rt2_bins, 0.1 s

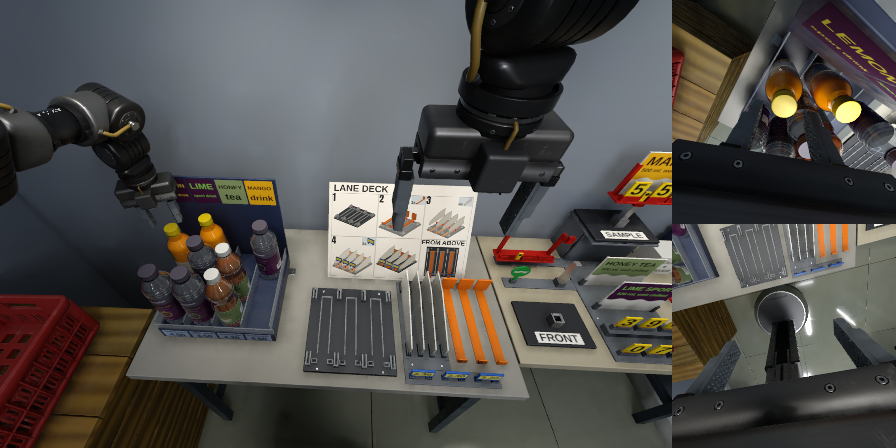R 369 -113 537, 0 0 -100, 0 -100 0, 110. L 631 450 236, 0 0 -100, 34 -94 1, 50. Camera 129 5 781, 68 3 -73, 5 -100 0

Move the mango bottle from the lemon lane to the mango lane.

0 128 128 128 128 128 128 0 128 128 124 129 128 128 140
